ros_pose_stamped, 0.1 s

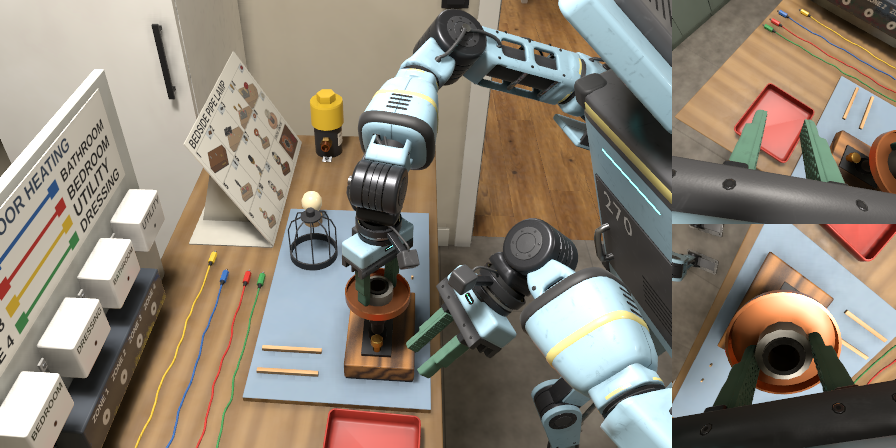R 527 -21 174, 1 0 -100, 85 52 1, 50. L 506 177 240, 70 7 -71, 9 -100 -1, 35. Base. Camera 680 700 927, -10 -76 -64, -99 16 -4
right_pose: {position: {x: 0.5266, y: -0.0210, z: 0.1736}, orientation: {x: 0.488, y: 0.873, z: 0.004, w: 0.006}}
right_gripper: {position: 0.0496}
left_pose: {position: {x: 0.5061, y: 0.1771, z: 0.2397}, orientation: {x: -0.923, y: -0.041, z: -0.382, w: 0.020}}
left_gripper: {position: 0.0350}
base: {forward: 0.0000, left: 0.0000, turn_left: 0.000}

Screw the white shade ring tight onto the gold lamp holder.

right_pose: {position: {x: 0.5275, y: -0.0201, z: 0.1737}, orientation: {x: 0.491, y: 0.871, z: 0.004, w: 0.006}}
right_gripper: {position: 0.0636}
left_pose: {position: {x: 0.5063, y: 0.1774, z: 0.2393}, orientation: {x: -0.923, y: -0.042, z: -0.381, w: 0.020}}
base: {forward: 0.0000, left: 0.0001, turn_left: 0.000}
